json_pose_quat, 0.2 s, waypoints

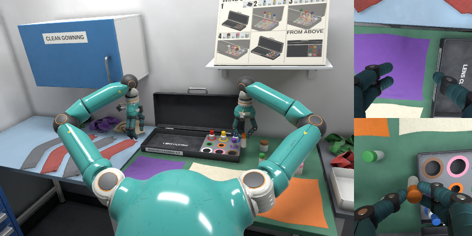R 516 -243 123, 0 0 -100, 22 98 0, 14, tips 0 -16 145, 12 14 146, -12 15 146. L 473 237 168, 0 0 -100, 98 -22 0, 59, tips 0 39 145, 12 -38 147, -12 -37 146. Base. Camera -530 -111 698, 90 14 -42, 12 -99 -8
{"right": {"position": [0.516, -0.243, 0.123], "rotation": [0.001, 0.110, 0.994, 0.001], "gripper": 0.014, "thumb": [0.000, -0.016, 0.145], "index": [0.012, 0.014, 0.146], "middle": [-0.012, 0.015, 0.146]}, "left": {"position": [0.473, 0.237, 0.168], "rotation": [0.001, 0.781, 0.625, 0.001], "gripper": 0.059, "thumb": [0.000, 0.039, 0.145], "index": [0.012, -0.038, 0.147], "middle": [-0.012, -0.037, 0.146]}, "base": [0.000, 0.000, 0.000]}

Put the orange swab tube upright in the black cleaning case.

{"right": {"position": [0.529, -0.181, 0.123], "rotation": [0.004, 0.110, 0.994, 0.001], "gripper": 0.001, "thumb": [0.000, -0.008, 0.142], "index": [0.012, 0.009, 0.144], "middle": [-0.012, 0.008, 0.144]}, "left": {"position": [0.472, 0.237, 0.168], "rotation": [0.004, 0.781, 0.624, 0.001], "index": [0.012, -0.037, 0.147]}}
